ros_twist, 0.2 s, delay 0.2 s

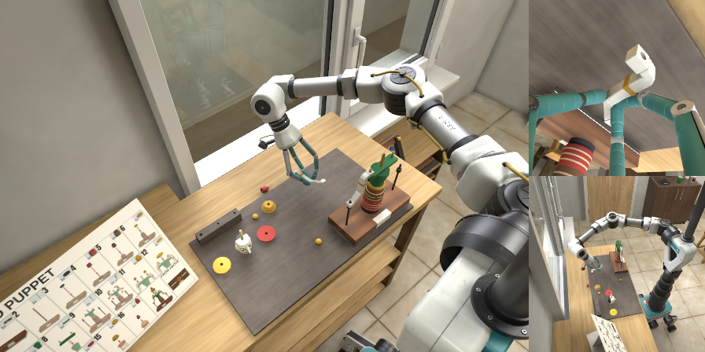R 542 -225 73, -48 -12 -87, 24 -97 0, 5, tips 0 -19 198, 4 2 200, -3 2 200. Base. Camera 67 329 950, 51 -40 -76, -68 -73 -7

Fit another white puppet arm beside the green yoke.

twist: {linear: {x: -0.028, y: -0.223, z: 0.088}, angular: {x: -0.22, y: -0.78, z: 0.00}}
gripper: {position: 0.022}
thumb: {thumb_x: 0.000, thumb_y: 0.000, thumb_z: 0.000}
index: {index_x: 0.000, index_y: 0.000, index_z: 0.000}
middle: {middle_x: 0.000, middle_y: 0.000, middle_z: 0.000}
cmd_vel: {linear: {x: 0.000, y: 0.000}, angular: {z: 0.00}}
